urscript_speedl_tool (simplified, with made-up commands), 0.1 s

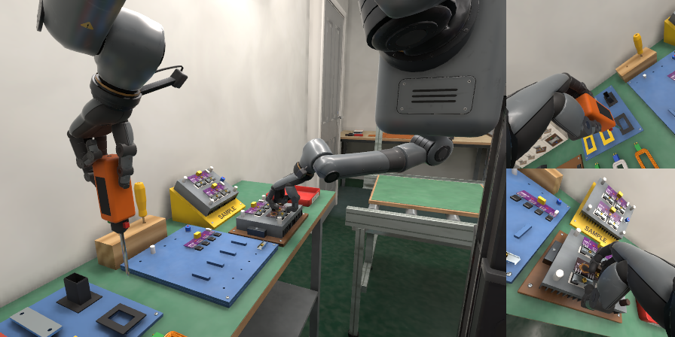R 89 359 884, -1 100 -1, -79 0 61, 12, tips 17 26 108, 26 65 109, 6 44 75, -13 40 67. L -235 125 468, 3 100 0, 89 -3 -45, 35, tips 15 -21 123, 26 -71 124, 6 -73 124, -14 -43 57. Base. Camera 414, -1 24 97, 100 2 0

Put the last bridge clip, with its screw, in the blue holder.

right: speedl(in_tool([-0.006, 0.003, 0.040, 0.00, 0.00, 0.00]), a=5)
right: rq_move(224)
right: set_thumb([0.000, 0.000, 0.000])
right: set_index([0.000, 0.000, 0.000])
right: set_middle([0.000, 0.000, 0.000])
right: set_ring([0.000, 0.000, 0.000])
left: speedl(in_tool([0.000, 0.000, 0.000, 0.00, 0.00, 0.00]), a=5)
left: rq_move(202)
left: set_thumb([0.000, 0.000, 0.000])
left: set_index([0.000, 0.000, 0.000])
left: set_middle([0.000, 0.000, 0.000])
left: set_ring([0.000, 0.000, 0.000])
set_base([0.000, 0.000, 0.00])
